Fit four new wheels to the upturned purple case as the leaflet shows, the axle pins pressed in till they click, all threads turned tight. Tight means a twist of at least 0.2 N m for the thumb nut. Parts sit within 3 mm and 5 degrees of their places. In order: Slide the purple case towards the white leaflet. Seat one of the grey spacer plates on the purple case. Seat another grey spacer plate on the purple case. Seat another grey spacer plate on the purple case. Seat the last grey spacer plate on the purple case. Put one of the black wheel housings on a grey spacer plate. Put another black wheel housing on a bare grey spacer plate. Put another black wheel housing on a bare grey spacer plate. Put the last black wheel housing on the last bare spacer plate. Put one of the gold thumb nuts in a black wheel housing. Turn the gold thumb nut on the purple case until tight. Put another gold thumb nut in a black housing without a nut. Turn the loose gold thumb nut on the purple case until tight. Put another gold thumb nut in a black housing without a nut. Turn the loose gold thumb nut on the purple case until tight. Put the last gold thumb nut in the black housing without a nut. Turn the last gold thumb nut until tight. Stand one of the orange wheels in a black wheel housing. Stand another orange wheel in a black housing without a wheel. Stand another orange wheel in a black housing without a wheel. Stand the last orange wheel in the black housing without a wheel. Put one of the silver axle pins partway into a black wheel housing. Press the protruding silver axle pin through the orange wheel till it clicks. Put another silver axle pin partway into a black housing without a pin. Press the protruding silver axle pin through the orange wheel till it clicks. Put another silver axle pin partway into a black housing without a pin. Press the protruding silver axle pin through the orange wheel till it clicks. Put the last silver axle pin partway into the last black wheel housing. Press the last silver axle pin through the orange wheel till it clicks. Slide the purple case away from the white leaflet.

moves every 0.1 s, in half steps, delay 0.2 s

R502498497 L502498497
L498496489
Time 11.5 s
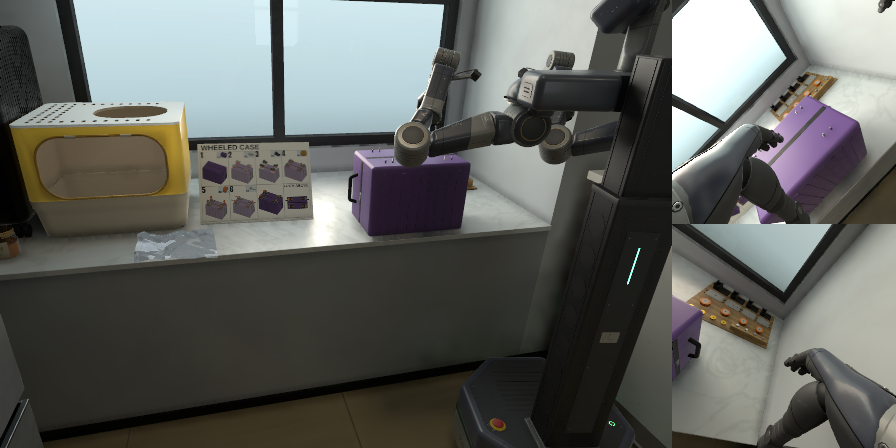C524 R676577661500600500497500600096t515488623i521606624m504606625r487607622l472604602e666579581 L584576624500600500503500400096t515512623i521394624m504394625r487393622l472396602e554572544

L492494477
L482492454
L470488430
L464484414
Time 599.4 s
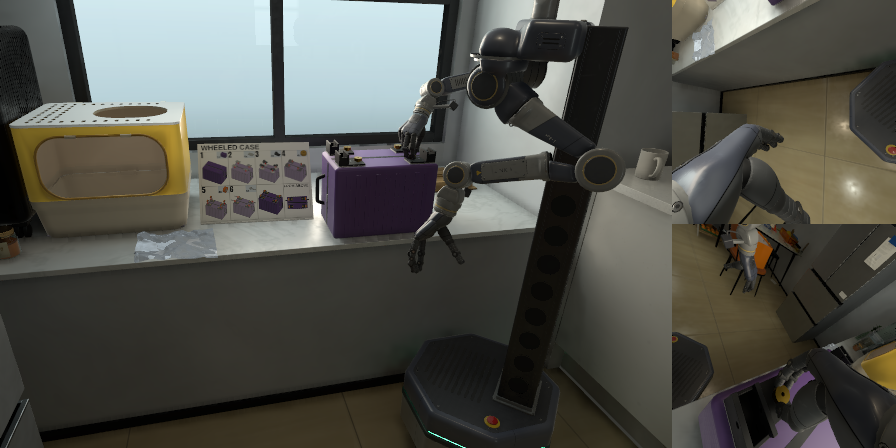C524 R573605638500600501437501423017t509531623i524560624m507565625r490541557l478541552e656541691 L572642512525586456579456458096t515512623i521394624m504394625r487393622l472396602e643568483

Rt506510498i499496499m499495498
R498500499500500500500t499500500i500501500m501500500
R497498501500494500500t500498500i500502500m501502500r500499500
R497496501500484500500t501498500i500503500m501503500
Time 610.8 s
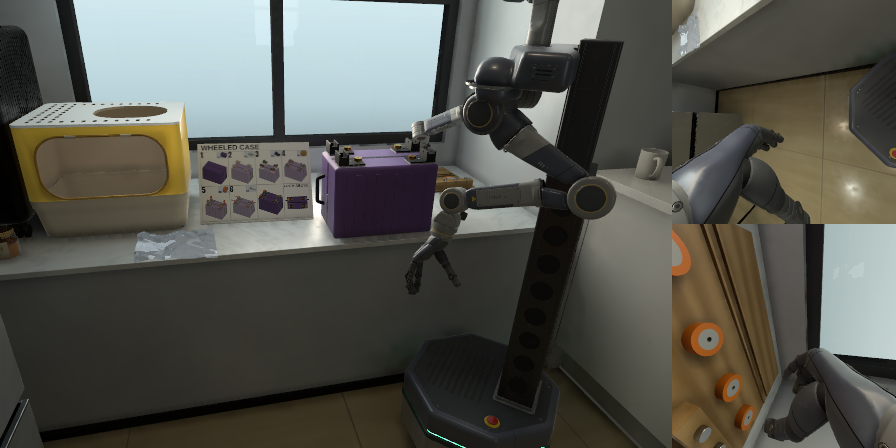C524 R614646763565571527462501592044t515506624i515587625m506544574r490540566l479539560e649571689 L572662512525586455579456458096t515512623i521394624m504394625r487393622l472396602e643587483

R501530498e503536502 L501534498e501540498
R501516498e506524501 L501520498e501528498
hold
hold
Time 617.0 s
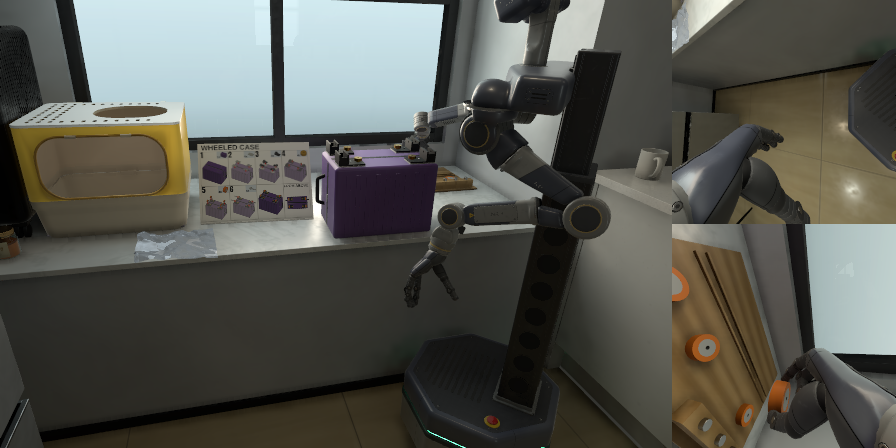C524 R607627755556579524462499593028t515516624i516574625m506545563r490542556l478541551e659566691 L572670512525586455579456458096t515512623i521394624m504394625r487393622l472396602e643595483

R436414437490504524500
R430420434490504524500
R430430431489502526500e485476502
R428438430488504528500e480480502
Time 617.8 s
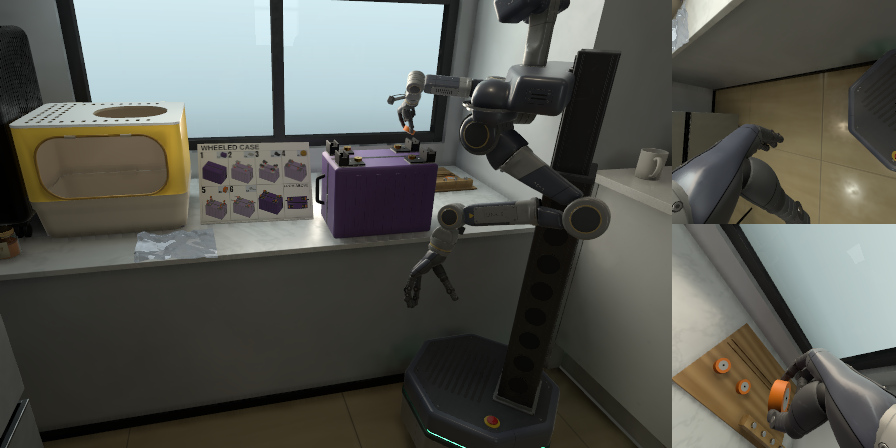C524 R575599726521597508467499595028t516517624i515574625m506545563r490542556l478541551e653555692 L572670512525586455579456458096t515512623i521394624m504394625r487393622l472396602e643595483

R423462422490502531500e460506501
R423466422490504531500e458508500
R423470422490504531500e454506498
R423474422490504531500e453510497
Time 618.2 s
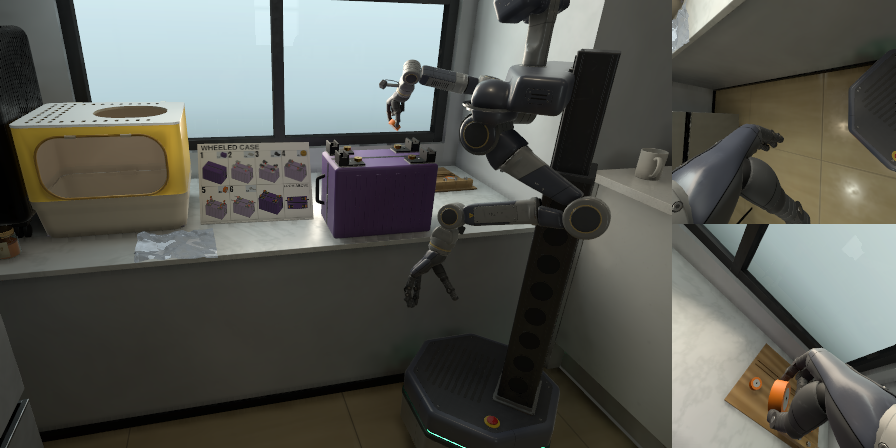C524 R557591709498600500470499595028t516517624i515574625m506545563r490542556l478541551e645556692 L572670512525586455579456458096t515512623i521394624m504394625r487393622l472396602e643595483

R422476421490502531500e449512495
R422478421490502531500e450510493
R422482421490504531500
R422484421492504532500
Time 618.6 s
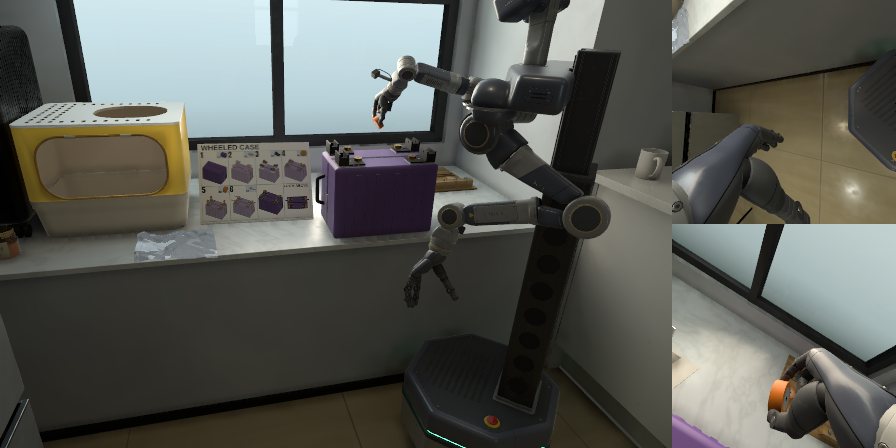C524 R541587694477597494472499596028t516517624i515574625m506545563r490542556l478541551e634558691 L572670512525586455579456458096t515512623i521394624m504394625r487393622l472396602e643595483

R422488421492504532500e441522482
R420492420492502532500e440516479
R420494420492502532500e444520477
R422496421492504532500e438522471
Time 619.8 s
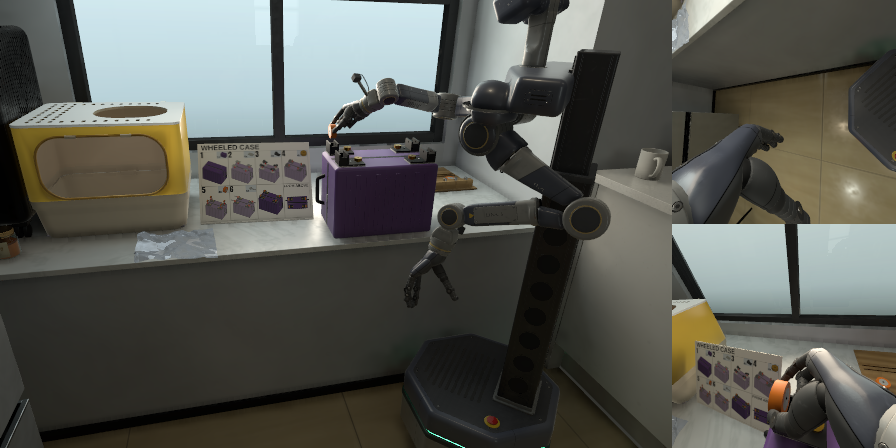C524 R503589659434574485478500598028t515517624i515574625m506545563r490542556l478541551e607571680 L572670512525586456579456458096t515512623i521394624m504394625r487393622l472396602e643595482

hold
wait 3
R504502500502498501500
R504506500
R503508499
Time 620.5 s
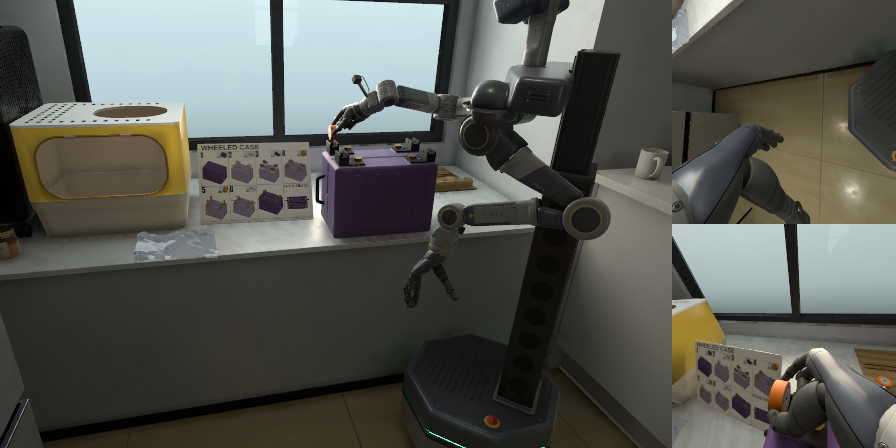C524 R503589659433573485478500598028t516517624i515574625m506545563r490542556l478541551e608571680 L572670512525586456579456458096t515512623i521394624m504394625r487393622l472396602e643595482

R503510499
R503510499
R503510499
R503508499
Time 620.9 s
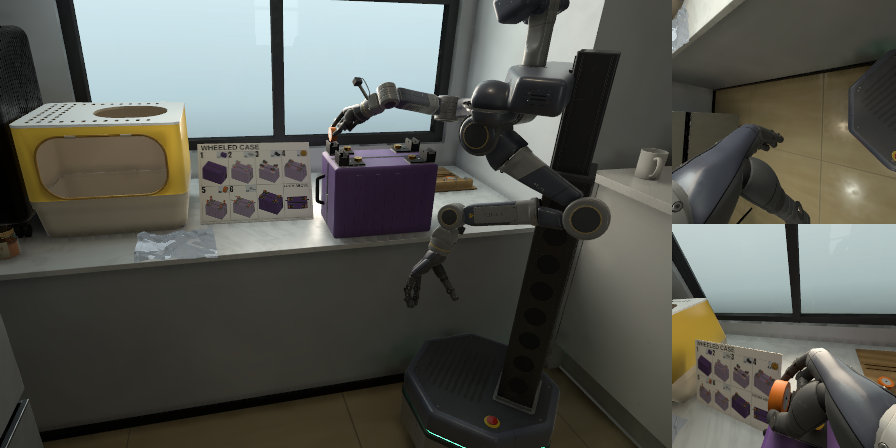C524 R503592659433573485477499597028t515517624i515574625m506545563r490542556l478541551e609573680 L572670512525586456579456458096t515512623i521394624m504394625r487393622l472396602e643595482

R503506499e503498502
hold
hold
hold
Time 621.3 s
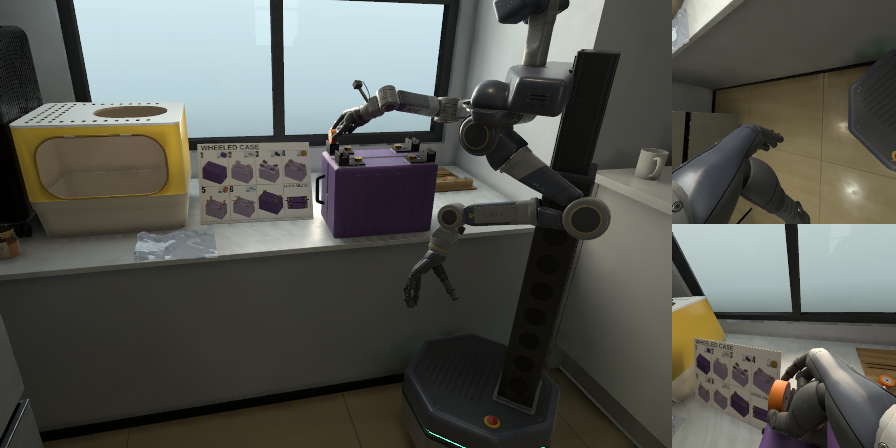C524 R504594659433573485477499597028t515517624i515574625m506545563r490542556l478541551e609573680 L572670512525586456579456458096t515512623i521394624m504394625r487393622l472396602e643595482

hold
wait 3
R501504498
R501510498
R503512499499500502500
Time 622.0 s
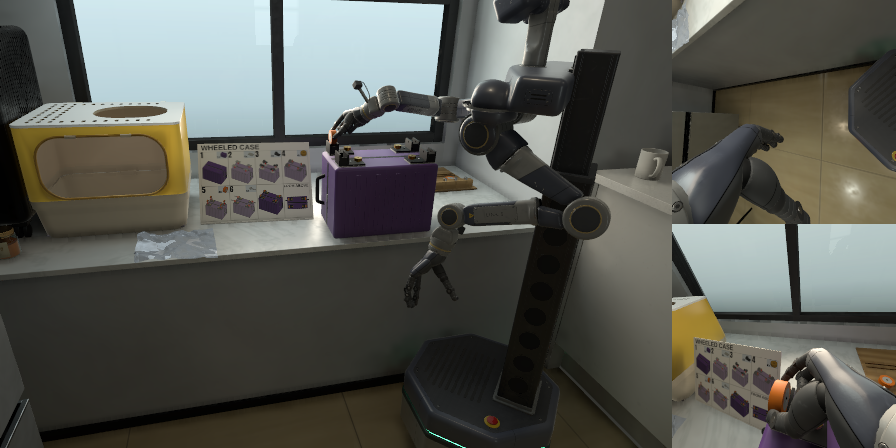C524 R504594659433573485477499597028t515517624i515574625m506545563r490542556l478541551e609573680 L572670512525586456579456458096t515512623i521394624m504394625r487393622l472396602e643595482

R503512499
R502514501
R500514500
R501514498
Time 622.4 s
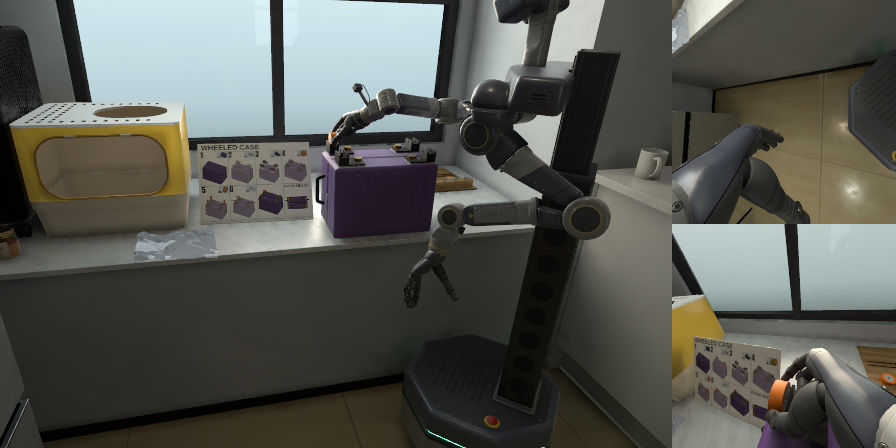C524 R503597659433572485477500597028t515517624i515574625m506545563r490542556l478541551e610576680 L572670512525586456579456458096t515512623i521394624m504394625r487393622l472396602e643595482

R502512497
R503506499
R503502499t501517497i502482496
hold
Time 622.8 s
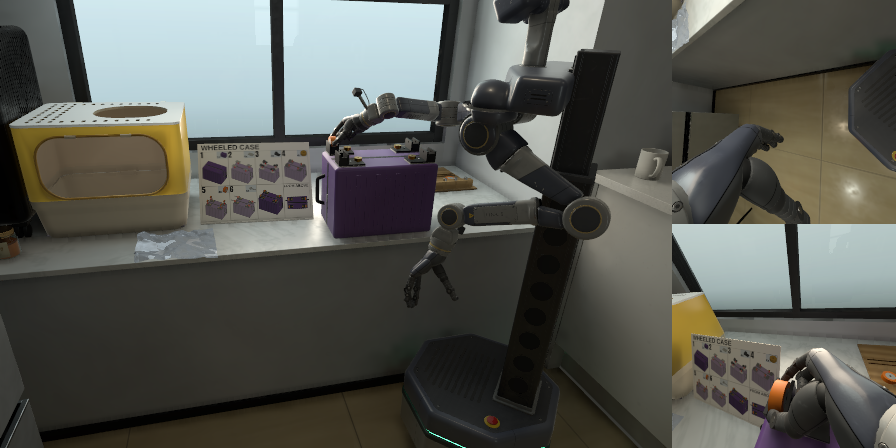C524 R503600659433572485477500597027t516517624i515574625m506545563r490542556l478541551e610577679 L572670512525586456579456458096t515512623i521394624m504394625r487393622l472396602e643595482

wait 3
R503502499
hold
hold
Rt500509499i500491498
R500502500499500502500t501500500i499500500
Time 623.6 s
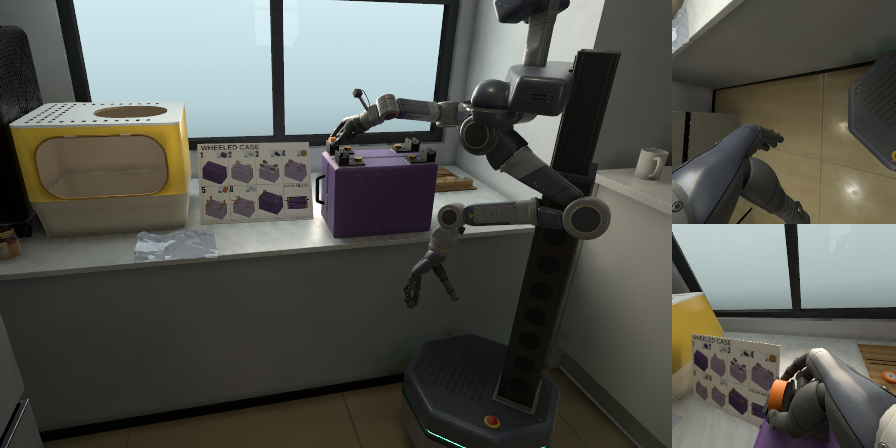C524 R504600659432572485477499597028t515517624i516574626m506545563r490542556l478541551e610577680 L572670512525586456579456458096t515512623i521394624m504394625r487393622l472396602e643595482

Rt500499500i500502500
R503502499t500498500i500503500
Rt500497500i501503500
Rt500492500i500508500m500499503r500499502l500499501
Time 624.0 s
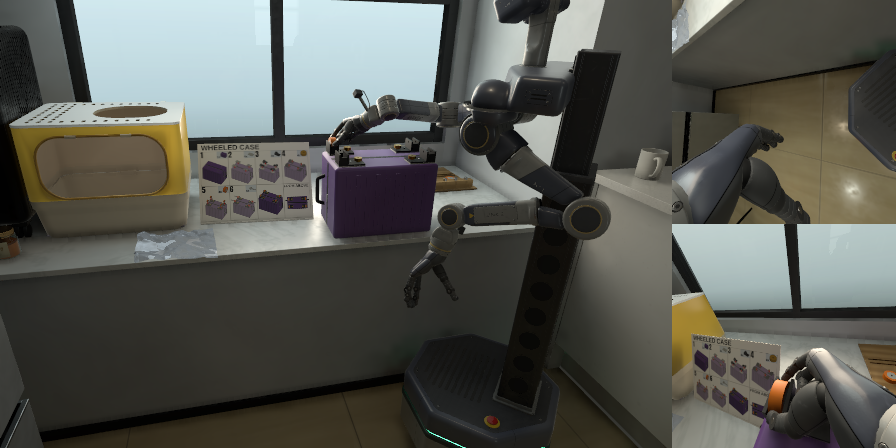C524 R503600659432572485477499597031t516515624i516577626m506545563r490542556l478541551e610578680 L572670512525586456579456458096t515512623i521394624m504394625r487393622l472396602e643595482

R503494499t500489500i500510500m500500506r500497503l501497503
R504490500501500498500t499493500i499508500m500500506r500499506l500498505e498484503
R507478500t499498500m500500506r500499504l500499503
R511468502t500501500m500499505r500500503l500500502
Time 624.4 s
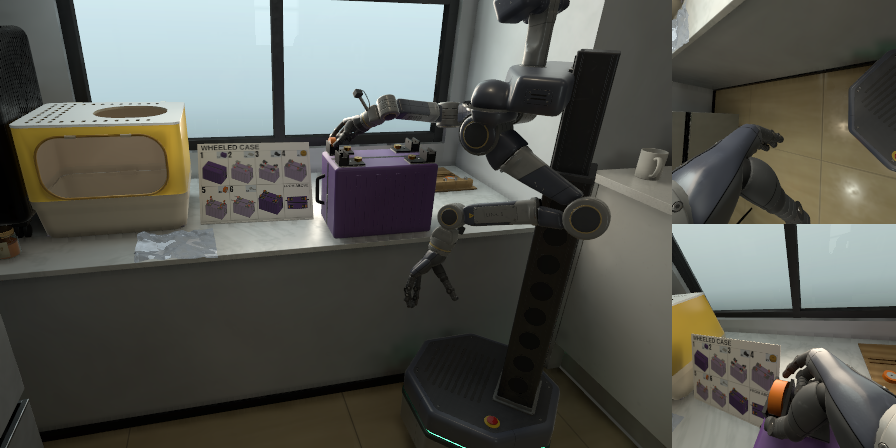C524 R504600659432572485477499597045t515505624i516587626m506544568r490540560l479539554e610577680 L572670512525586456579456458096t515512623i521394624m504394625r487393622l472396602e643595482

R519460507t500501500m500499504r500500502l501500502
R529456518r500500502
R545464537500502500500r500500502e540488522
R559478557500504500500r500500502l500500502e564496530
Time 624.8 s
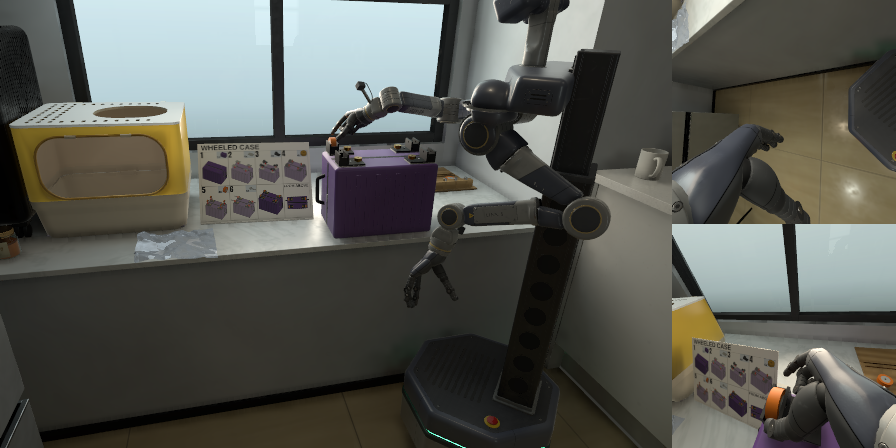C524 R507592661433572485477499597044t515506624i515588626m506543574r490540563l479539557e613573682 L572670512525586456579456458096t515512623i521394624m504394625r487393622l472396602e643595482

R571492572499504502500r500500502e583508530
R577502580500504500500e595512528
R580508584500504500500l500500501e602518521
R580510584500504500500e603518512
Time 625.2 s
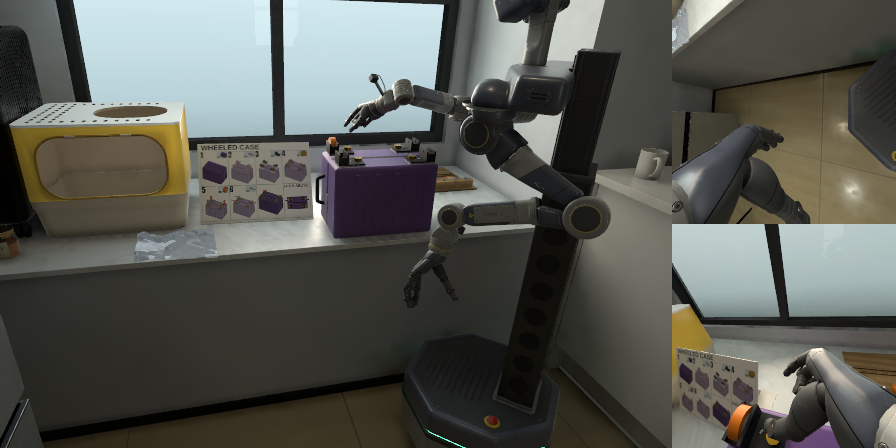C524 R522589676432572487481499598044t515506624i515588626m506543574r490540566l479539559e630574688 L572670512525586456579456458096t515512623i521394624m504394625r487393622l472396602e643595483

R580512584499504502500e604518503
R582518584500504500500e602520495
R584520585500506500500e597520487
R582522584e593518479
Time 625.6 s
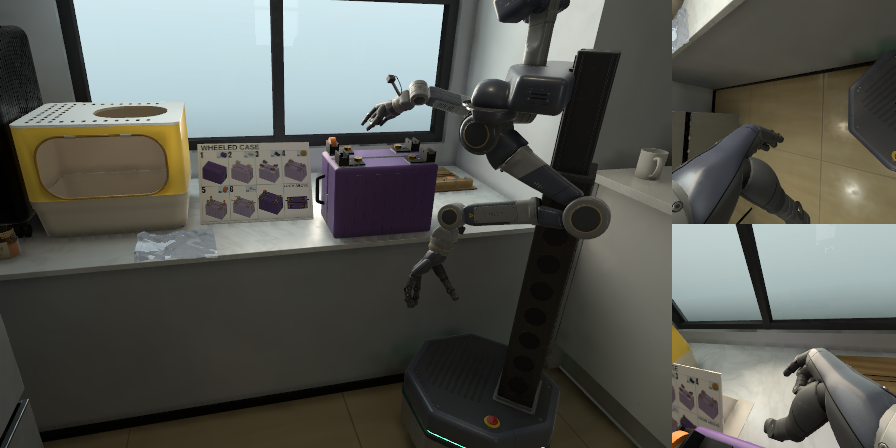C524 R539593695431572489484499599044t515506624i515588626m506543574r490540566l478539560e653578689 L572670512525586456579456458096t515512623i521394624m504394625r487393622l472396602e643595483

R579526582500504500500e586518475
R577530580500506500500e576518472
R576534579e567514471
R575538577500504500500e561512469
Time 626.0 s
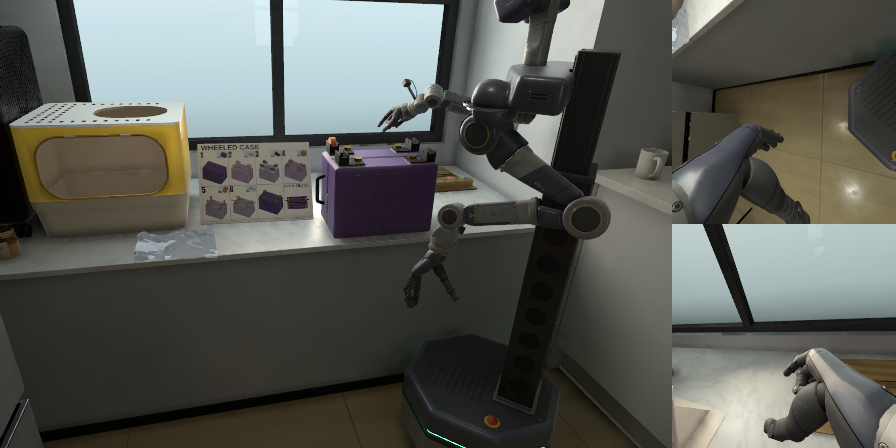C524 R557599713431572491487500599044t515506624i515588626m506543574r490540566l478539560e671583684 L572670512525586455579456458096t515512623i521394624m504394625r487393622l472396602e643595483

R575542577500506500500e551512470
R573546576e543512472
R570552574500504500500e535512474
R569558571502504501500e528512477
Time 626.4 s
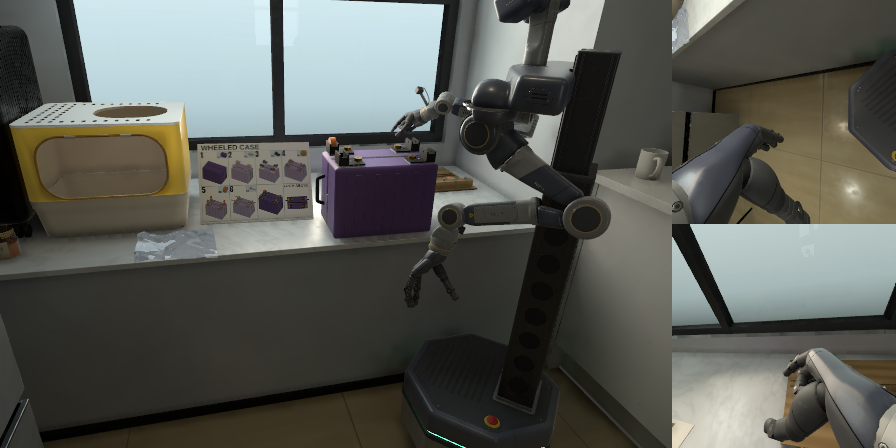C524 R575610733430571493490500600044t515506624i515588626m506543574r490540566l478539560e683585678 L572670512525586456579456458096t515512623i521394624m504394625r487393622l472396602e643595483

R567568567502504501500e519516481
R563578565500504500500e509518485
R558584559500504500500e498524487
R550592552500504500500e488532488
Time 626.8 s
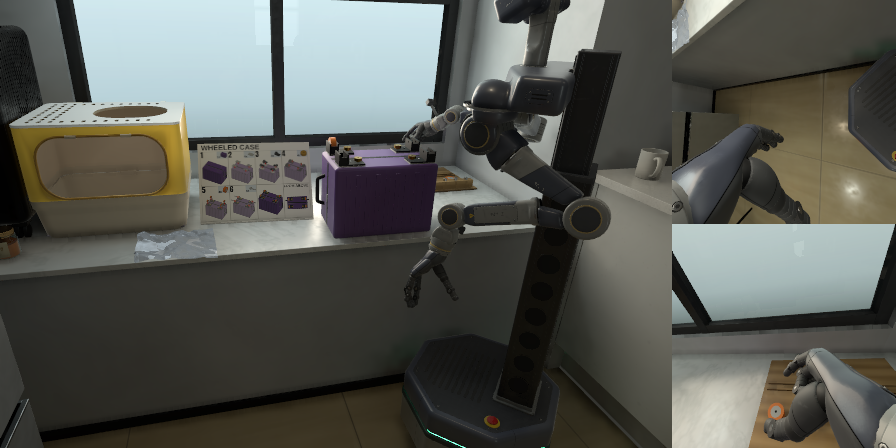C524 R587623746430571495493500600044t515506624i515588626m506543574r490540566l478539560e687588674 L572670512525586456579456458096t515512623i521394624m504394625r487393622l472396602e643595483

R540600541e479542489
R532602532500502500500e470548488
R524598522e462552486
R515590514e457550485
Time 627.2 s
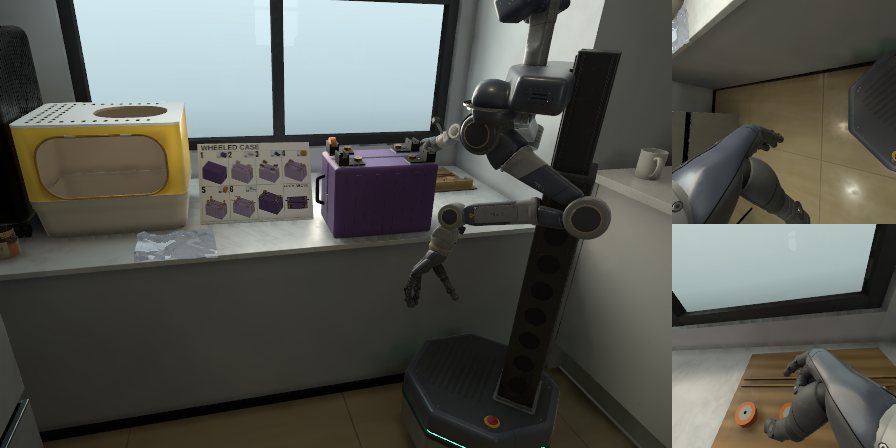C524 R596645756429570496495501600044t515506624i515588626m506543574r490540566l478539560e683597671 L572670512525586455579456458096t515512623i521394624m504394625r487393622l472396602e643595483

R507572507
R503546502
R503520499
R501504498501502498500
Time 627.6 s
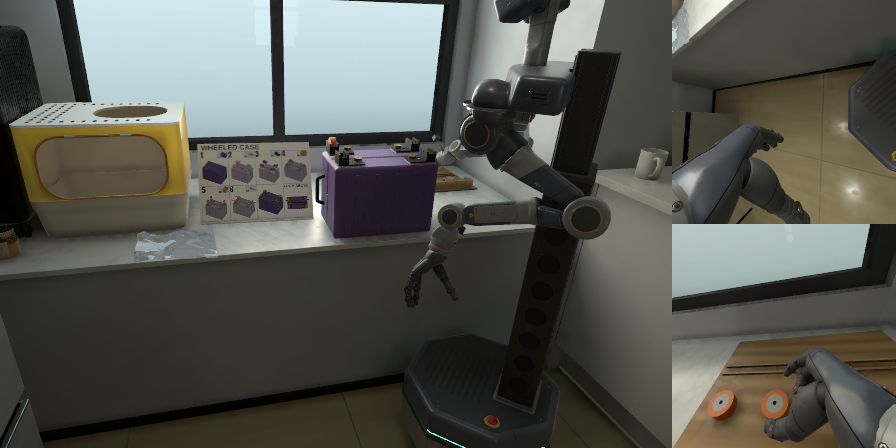C524 R599661758429571496495501600044t515506624i515588626m506543574r490540566l478539560e674606669 L572670512525586455579456458096t515512623i521394624m504394625r487393622l472396602e643595483

hold
hold
hold
hold
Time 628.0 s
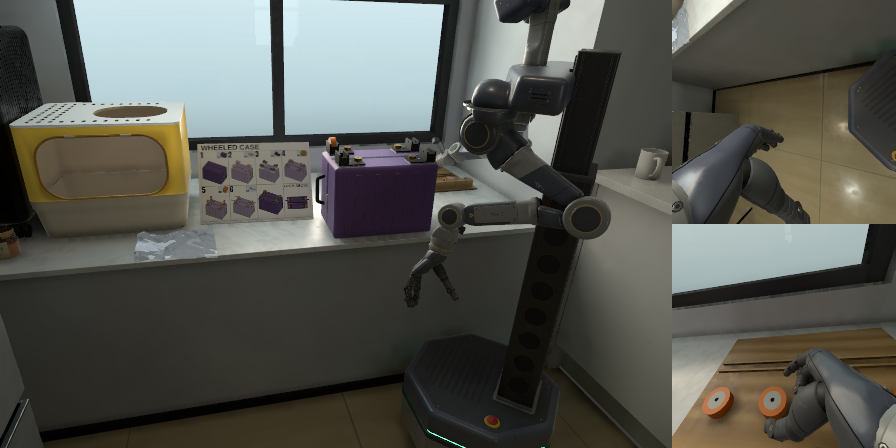C524 R599662758430571497496500600044t515506624i515588626m506543574r490540566l478539560e674606669 L572670512525586455579456458096t515512623i521394624m504394625r487393622l472396602e643595483

hold
R500496500
R498494499
hold
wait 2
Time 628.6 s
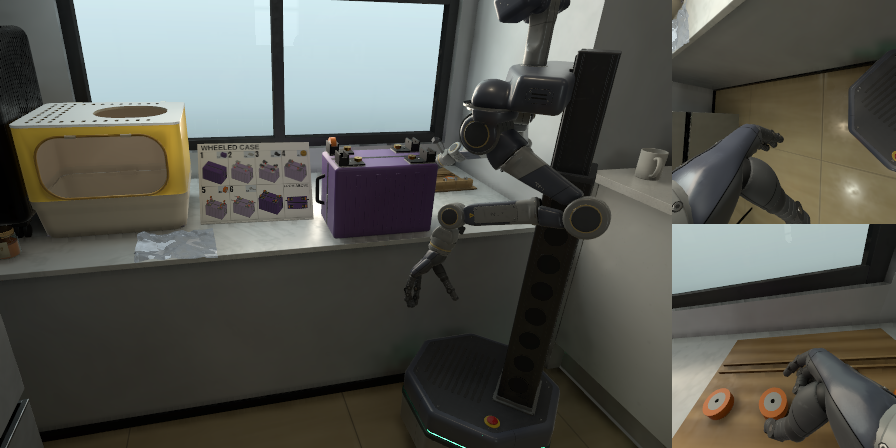C524 R598661759430571497496500600044t515506624i515588626m506543574r490540566l478539560e674606669 L572670512525586455579456458096t515512623i521394624m504394625r487393622l472396602e643595483

R498506499
R495514497
R490524496
R488530497502500501500
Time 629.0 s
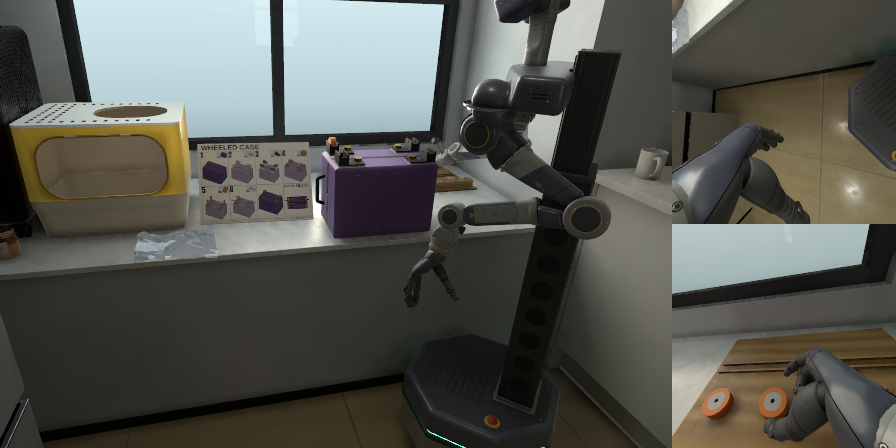C524 R598663759430571497496500600044t515506624i515588626m506543574r490540566l478539560e673607669 L572670512525586455579456458096t515512623i521394624m504394625r487393622l472396602e643595483

R490530496
R492524498
R494516499
R497510498
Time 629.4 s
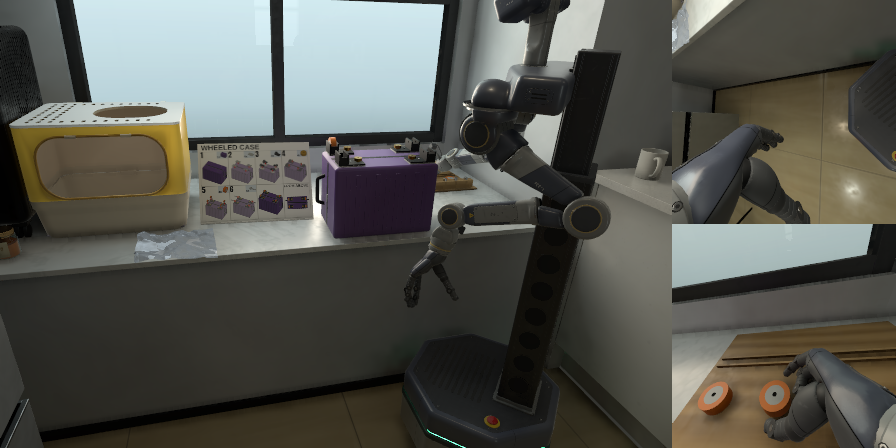C524 R596669758429571497496500600044t515506624i515588626m506543574r490540566l478539560e668610668 L572670512525586455579456458096t515512623i521394624m504394625r487393622l472396602e643595483

R498504496
hold
R501498498
hold
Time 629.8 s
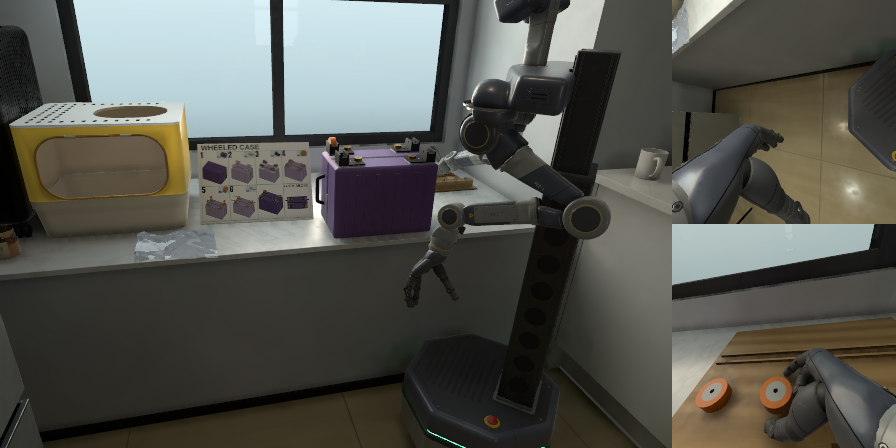C524 R595671758429571497496500600044t515506624i515588626m506543574r490540566l478539560e666611668 L572670512525586455579456458096t515512623i521394624m504394625r487393622l472396602e643595483

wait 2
Rt500504500i500496500
R503500499
Rt500504500i500496500
Rt500504500i500496500
Rt500504500i500496500
Rt500504500i500495500
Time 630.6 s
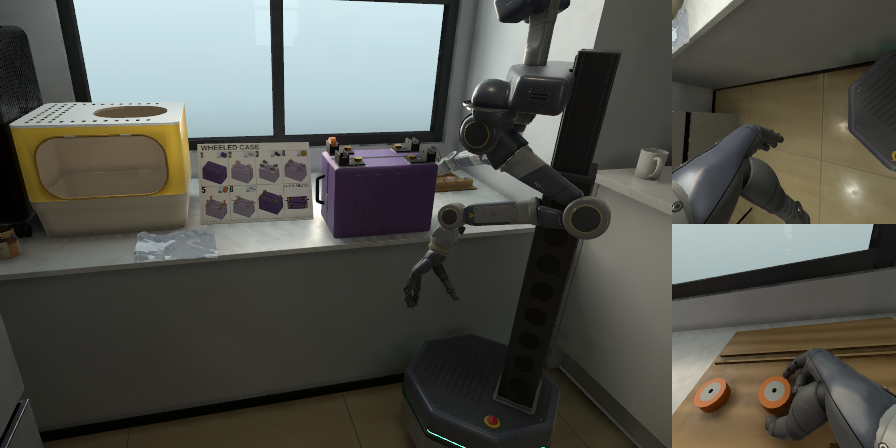C524 R596671758429571497496500600038t515510624i515583626m506543574r490540566l478539560e666611668 L572670512525586455579456458096t515512623i521394624m504394625r487393622l472396602e643595483

Rt500503500i500495500
Rt500503500i500495500
Rt500504500i500495500
Rt500504500i500495500
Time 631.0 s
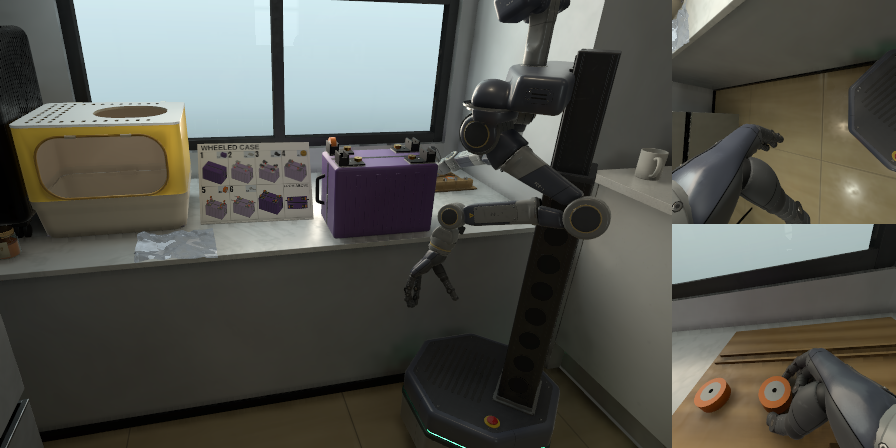C524 R596671758429571497496500600030t515515624i515576626m506543574r490540566l478539560e666611668 L572670512525586455579456458096t515512623i521394624m504394625r487393622l472396602e643595483

Ri500496499
Rt501510499i501490498m500500498r500500498l501501498
R499492497t502516497i502484496m500500497r500500497
R499486497t502518497i502484497m500500497r500500497l501500497
R500478500t501518497i502482497m500500497r500500497l500500497
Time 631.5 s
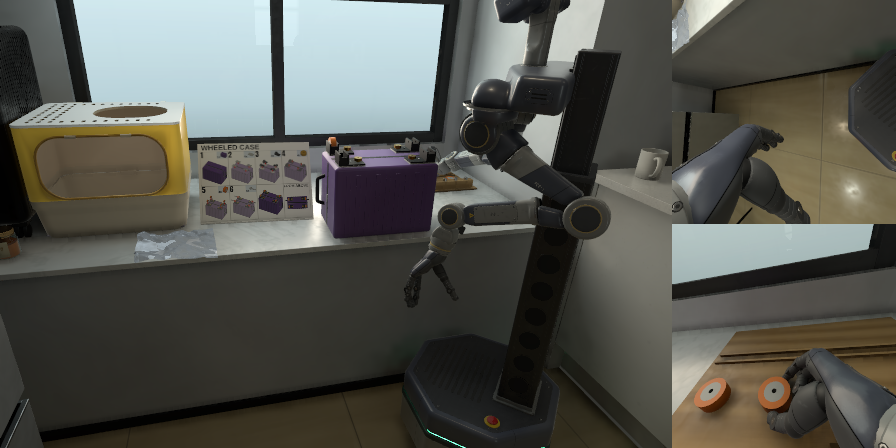C524 R596671758429571497496500600028t515516625i515574625m506543573r490540565l479539559e667611668 L572670512525586455579456458096t515512623i521394624m504394625r487393622l472396602e643595483

R500472500m500500497r500500497e521484508
R501468498m500500497r500500497l500500498
R501470498m500500497r500500497l501501498
R501480498
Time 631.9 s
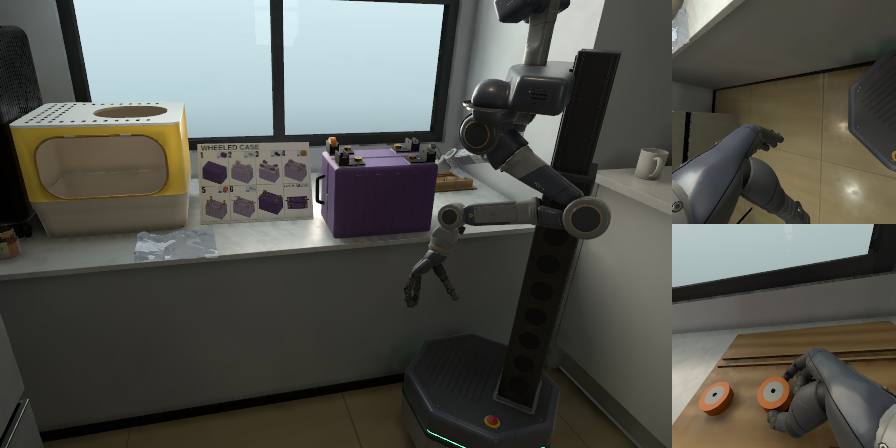C524 R595666758429571497496500600027t515517624i515573626m506543568r490540561l479540555e671608669 L572670512525586455579456458096t515512623i521394624m504394625r487393622l472396602e643595483

Rm500500497r500501497l500501498
hold
hold
Rm500501498r499501499l500501499
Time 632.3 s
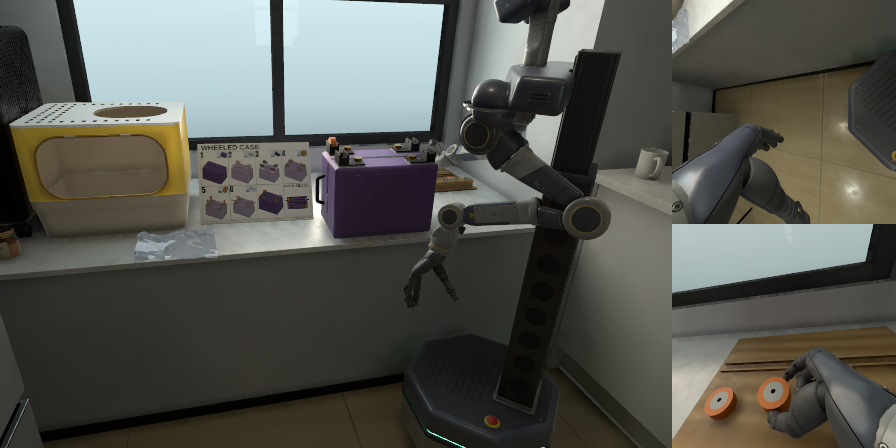C524 R596663758429571497496500600027t515517624i515573626m506543565r490541558l479541553e672607669 L572670512525586455579456458096t515512623i521394624m504394625r487393622l472396602e643595483

hold
R499500497
Rt502518497m500501499r500502499l500500499
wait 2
R499478497500498500500
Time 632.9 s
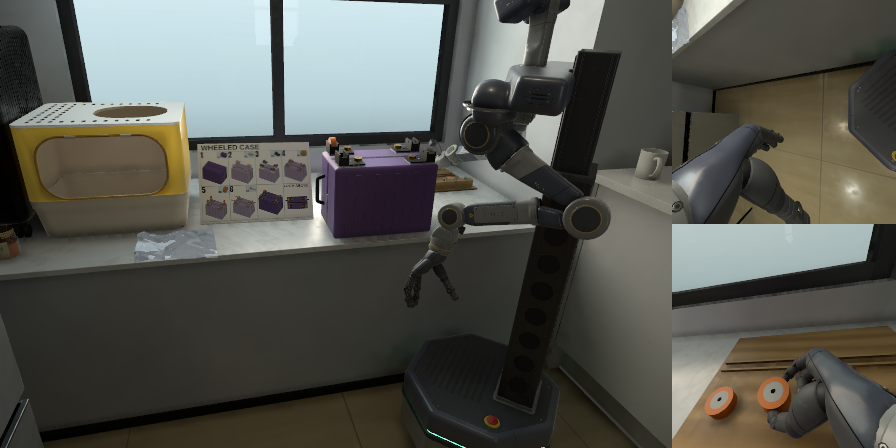C524 R595664758429571497496500600028t515517624i515573626m506545562r490543556l478542551e672607669 L572670512525586455579456458096t515512623i521394624m504394625r487393622l472396602e643595483

R499456494
R495424490501494498500
R489400484501486494500e544438525
R484386476502478489500e540426530
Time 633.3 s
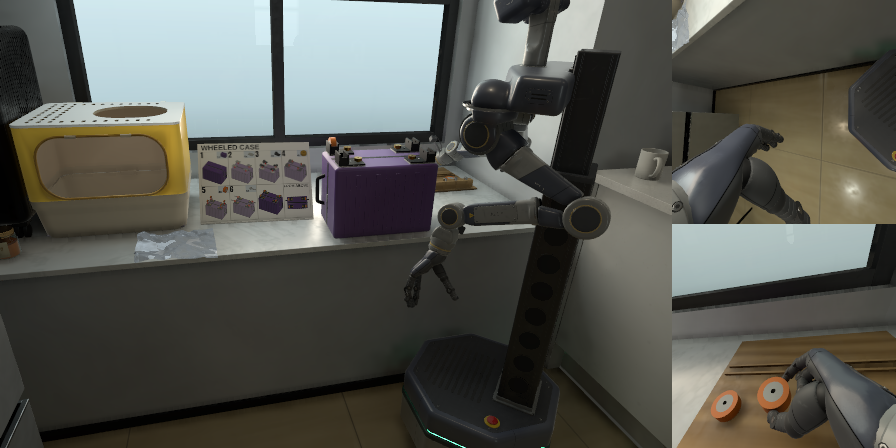C524 R595655757430571496493499600028t515517624i515573626m506545562r490543556l478542551e676603671 L572670512525586455579456458096t515512623i521394624m504394625r487393622l472396602e643595483

R480384467501472487500e530428528
R477388458503464483500e518434525
R475392449507454481500e508436526
R476402443510448480500e500444523
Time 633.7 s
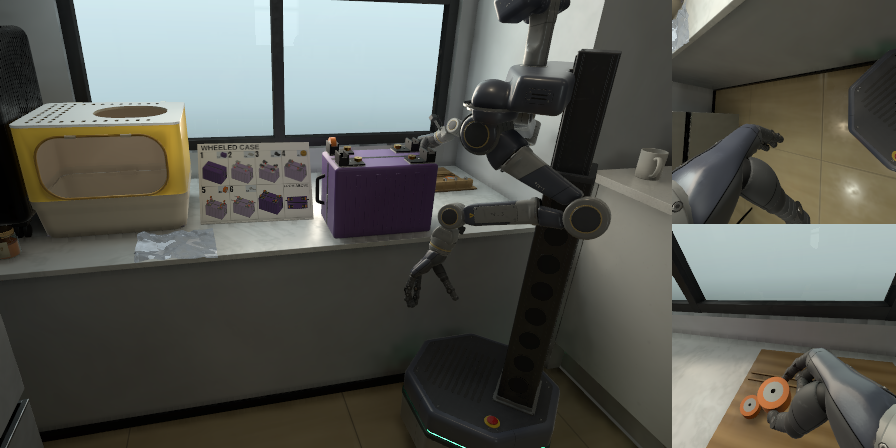C524 R591631751440578484474499596028t515517624i515573626m506545562r490543556l478542551e683587677 L572670512525586455579456458096t515512623i521394624m504394625r487393622l472396602e643595483

R478412440511446479500e493446524
R485424441513446480500e490452520
R490434444513446482500e490456517
R495442447517446484500
